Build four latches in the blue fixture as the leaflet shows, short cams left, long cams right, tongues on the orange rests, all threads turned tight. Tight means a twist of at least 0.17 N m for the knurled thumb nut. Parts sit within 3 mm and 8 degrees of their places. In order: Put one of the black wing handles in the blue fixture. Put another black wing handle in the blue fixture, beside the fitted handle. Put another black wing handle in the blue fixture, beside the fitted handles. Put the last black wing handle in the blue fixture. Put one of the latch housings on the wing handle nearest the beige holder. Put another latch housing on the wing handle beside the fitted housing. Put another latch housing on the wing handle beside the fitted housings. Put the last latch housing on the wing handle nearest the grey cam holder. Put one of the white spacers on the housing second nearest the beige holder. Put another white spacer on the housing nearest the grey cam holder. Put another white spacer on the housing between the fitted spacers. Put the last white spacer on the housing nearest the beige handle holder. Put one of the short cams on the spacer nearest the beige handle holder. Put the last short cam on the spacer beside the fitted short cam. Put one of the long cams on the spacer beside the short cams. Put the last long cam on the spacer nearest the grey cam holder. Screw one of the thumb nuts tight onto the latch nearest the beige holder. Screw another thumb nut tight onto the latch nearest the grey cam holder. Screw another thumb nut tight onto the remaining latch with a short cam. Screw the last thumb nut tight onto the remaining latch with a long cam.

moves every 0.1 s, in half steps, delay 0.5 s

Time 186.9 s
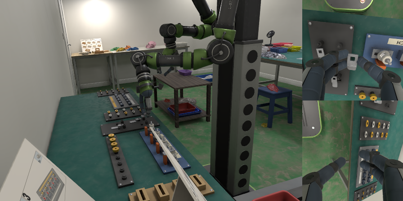C518 R514564575458588478422452460026t500478645i512521647m488521647e599507621 L491592488498600505530505405014t500516645i512484647m488484647e570528490

L536502372497498500500
L535506376
L532510388
L524518417
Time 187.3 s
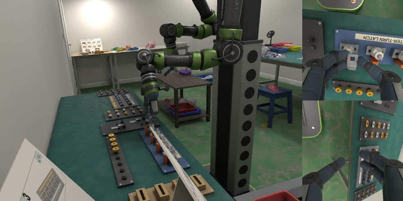C518 R514564575458588478422452460026t500478645i512521647m488521647e599507621 L497589466499600505531505405014t500516645i512484647m488484647e578529487

L515522447
L507518476
L502510490
hold
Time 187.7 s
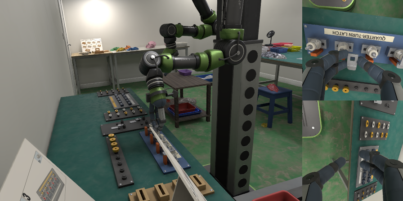C518 R514564575458588478422452460026t500478645i512521647m488521647e599507621 L503590445499600505532505405014t500516645i512485647m488484647e580529487

L500500500
hold
hold
L502500501502498501500
